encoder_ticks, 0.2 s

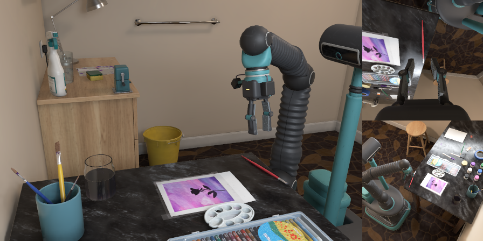R joints -33 -11 83 12 104 -67, 309 219 121, -5 20 -98, -97 -24 0, 40. Torso joints 76. Camera 773 969 465, -28 -89 -36, -96 30 1
1667,1922,2994,2179,3226,1284,40,76

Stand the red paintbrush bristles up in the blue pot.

1636,1927,3001,2153,3221,1306,24,76
